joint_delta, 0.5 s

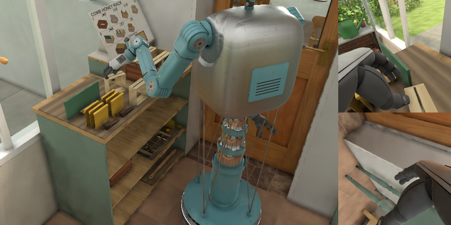R joints 31 13 -122 45 -110 76 -68, 60 -292 609, -85 -6 -52, 23 -93 -27, 96, tips 15 -12 123, 21 106 124, 4 106 125. L joints 18 21 0 102 -28 -106 111, 452 484 951, 41 24 -88, 43 -90 -5, 42, tips 15 -19 125, 24 -76 126, 7 -76 125. Torso joints 386. Base. Camera -1067 863 1822, 74 -35 -58, -41 -91 3

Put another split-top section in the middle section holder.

L456563487551595576359513t500507500i500494500m500494500 B500500500
